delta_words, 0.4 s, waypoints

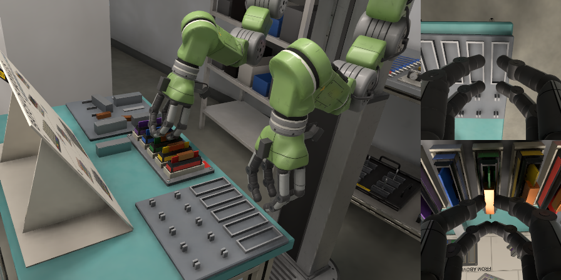R -73 472 815, -28 94 -21, 55 -2 -84, 5, tips 19 -11 146, 18 10 146, -18 5 145, -18 -5 146. L 156 447 565, 0 100 0, 52 0 -85, 13, tips 19 14 146, 18 -15 146, -18 -15 146, -18 15 146. Base. Camera 542, 5 51 86, 100 -10 0

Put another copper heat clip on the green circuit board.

R right 0 open 1t500499500i500501500m500501500r500499500 L right 0 open 1t500500500i500500500m500499500r500500500 B500500500
